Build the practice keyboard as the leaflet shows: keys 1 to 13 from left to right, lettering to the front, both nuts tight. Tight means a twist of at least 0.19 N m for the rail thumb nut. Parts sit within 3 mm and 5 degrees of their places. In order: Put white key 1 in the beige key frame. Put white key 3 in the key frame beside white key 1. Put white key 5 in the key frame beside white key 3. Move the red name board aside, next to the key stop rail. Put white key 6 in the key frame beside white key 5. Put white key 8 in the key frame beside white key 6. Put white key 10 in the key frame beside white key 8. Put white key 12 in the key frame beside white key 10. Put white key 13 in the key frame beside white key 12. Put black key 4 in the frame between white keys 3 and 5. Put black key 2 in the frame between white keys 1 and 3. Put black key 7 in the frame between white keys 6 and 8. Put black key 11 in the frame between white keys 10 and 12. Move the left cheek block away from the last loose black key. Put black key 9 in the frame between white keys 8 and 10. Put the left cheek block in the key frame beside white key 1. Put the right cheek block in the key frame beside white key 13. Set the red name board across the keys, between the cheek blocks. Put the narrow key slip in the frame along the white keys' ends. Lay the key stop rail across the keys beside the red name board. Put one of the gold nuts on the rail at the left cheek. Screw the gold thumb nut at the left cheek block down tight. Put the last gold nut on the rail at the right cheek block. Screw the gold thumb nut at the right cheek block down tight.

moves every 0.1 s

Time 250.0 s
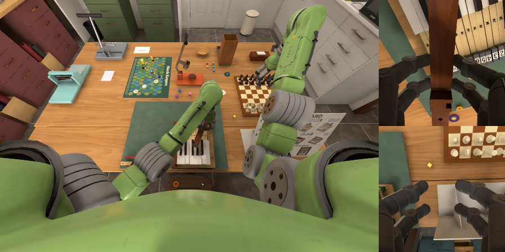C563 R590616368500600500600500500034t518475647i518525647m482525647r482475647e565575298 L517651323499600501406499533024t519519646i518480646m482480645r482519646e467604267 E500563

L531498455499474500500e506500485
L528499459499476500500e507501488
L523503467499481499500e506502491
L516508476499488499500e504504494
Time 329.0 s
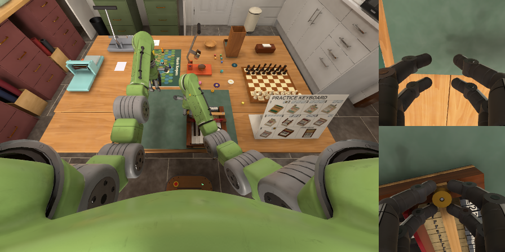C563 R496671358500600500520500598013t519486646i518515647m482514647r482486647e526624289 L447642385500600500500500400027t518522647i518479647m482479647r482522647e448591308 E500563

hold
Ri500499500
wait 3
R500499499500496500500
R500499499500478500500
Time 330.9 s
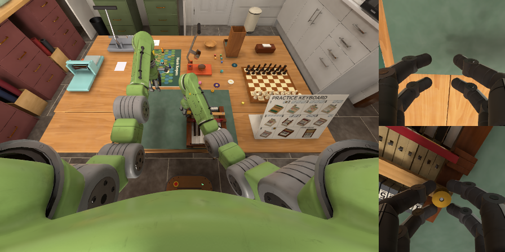C563 R496671358501600500417500444012t519486646i518514647m482514647r482486647e526620288 L447642385500600500500500400027t518522647i518479647m482479647r482522647e448591308 E500563

R501500498500445500500
R500499499500445500500
R500499499500446500500
R501499499500446500500
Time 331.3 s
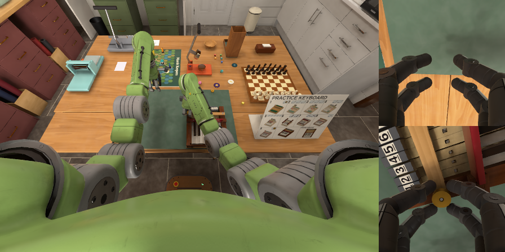C563 R496671359501600500472500404012t519486646i518514647m482514647r482486647e526618288 L447642385500600500500500400027t518522647i518479647m482479647r482522647e448591308 E500563

R501499499500446500500
R501499499500446500500
R501499498500446500500
R501499499500445500500
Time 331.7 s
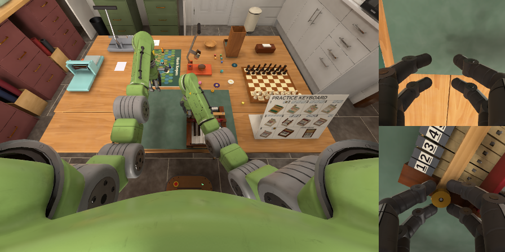C563 R496670358501600500556500417012t519486646i518514647m482514647r482486647e527616288 L447642385500600500500500400027t518522647i518479647m482479647r482522647e448591308 E500563

R500499499500445500500
R500499499500446500500
R501499499500446500500
R501499499500446501500
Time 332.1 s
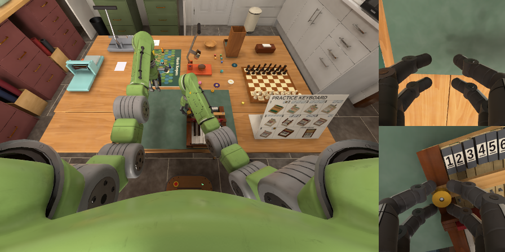C563 R496670358501600500598499482012t519486646i518514647m482514647r482486647e527614287 L447642385500600500500500400027t518522647i518479647m482479647r482522647e448591308 E500563

R501499499500446501500
R501500499500446500500
R501500499500446500500t500502500i500497500m500497500r500503500
R500499498500445500500t500504500i500495500m500495500r500505500
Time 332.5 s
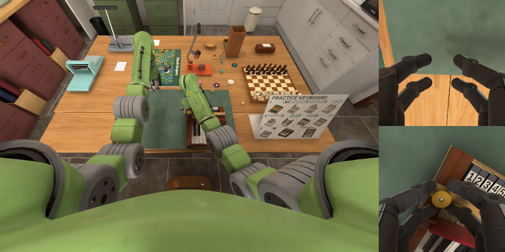C563 R496671358500600500582500557010t519487646i518513647m482513647r482487647e527611287 L447642385500600500500500400027t518522647i518479647m482479647r482522647e448591308 E500563

R500499499500449500500m500495500r500505500
R500499499500468500500t500504500i500495500m500495500r500505500
R501499499500488500500t500504500i500495500m500495500r500505500
Rt500504500i500495500m500495500r500505500
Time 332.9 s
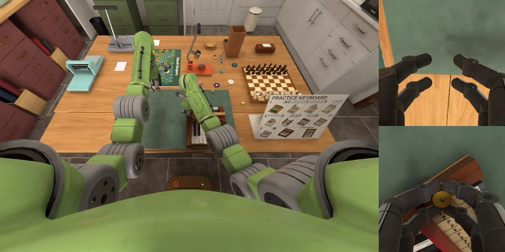C563 R496671358500600500554500584000t519492646i518507647m482507647r482492647e527609287 L447642385500600500500500400027t518522647i518479647m482479647r482522647e448591308 E500563

Rt500504501i500496500r500504500
Rt500501500i500497499m500497499r500503499
Rt500505498i500491496m500491496r500509496
R500499498500503500500
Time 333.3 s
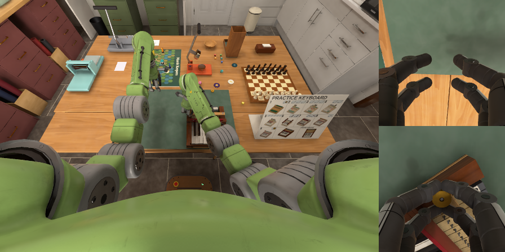C563 R496670359500600500555500584000t519493647i518506647m482506647r482493647e527609287 L447642385500600500500500400027t518522647i518479647m482479647r482522647e448591308 E500563

R500499499500522500500t500505498
R501499499500542500500
R501499499500552500500t500505498i500491497r500509497
R500499499501554500500t500506497i500490496m500489496r500510496
